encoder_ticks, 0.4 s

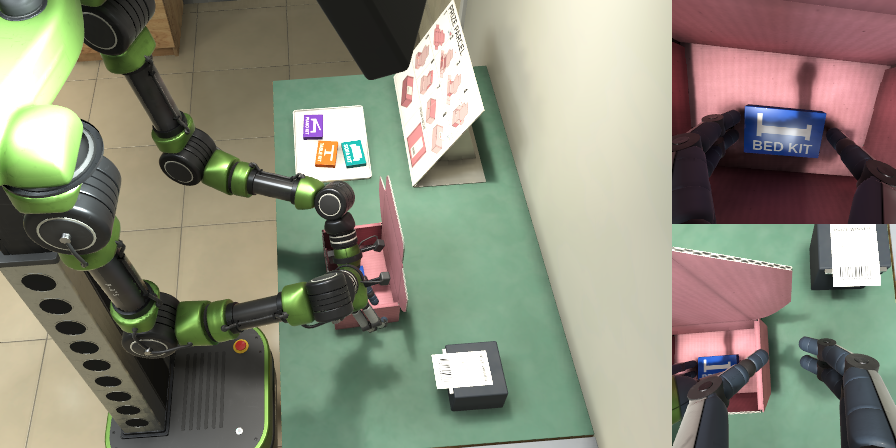R joints 2 -2 111 43 -88 81, 533 -154 137, 44 4 -90, 8 -100 0, 33, tips 0 -26 146, 12 25 146, -12 25 147. L joints -22 5 87 34 -69 108, 501 -5 21, 14 1 -99, 8 -100 0, 95, tips 0 56 145, 12 -55 147, -12 -58 147. Torso joints 698. Base. Camera 448 -878 1434, 1 59 -80, 100 -6 -3
2067,2022,3312,2532,1044,2965,33,0,-26,146,12,25,146,-12,25,147,1794,2106,3034,2440,1265,3274,95,0,56,145,12,-55,147,-12,-58,147,698,0,0,2048

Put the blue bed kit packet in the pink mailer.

2068,2021,3312,2532,1044,2965,34,0,-26,145,12,25,147,-12,25,147,1797,2104,3148,2424,1171,3335,95,0,57,145,12,-55,147,-12,-56,147,698,0,0,2048
